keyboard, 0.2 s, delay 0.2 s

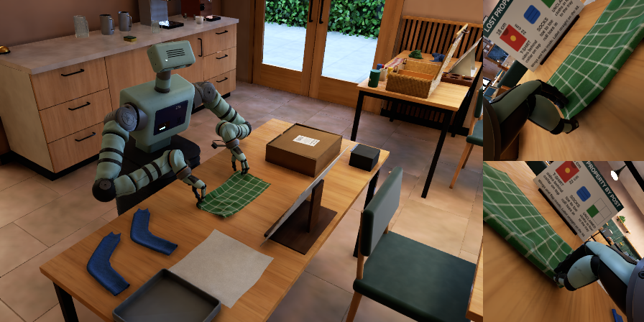R -143 940 1299, 15 98 -10, 84 -18 -51, 0, tips 12 29 104, 18 39 104, 3 39 105. L 11 947 1543, 0 100 1, -77 -1 63, 33, tips 13 -17 104, 18 -62 105, 4 -62 106. Base. Camera 968, 1 50 87, 100 -2 0

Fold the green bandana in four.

L> f3
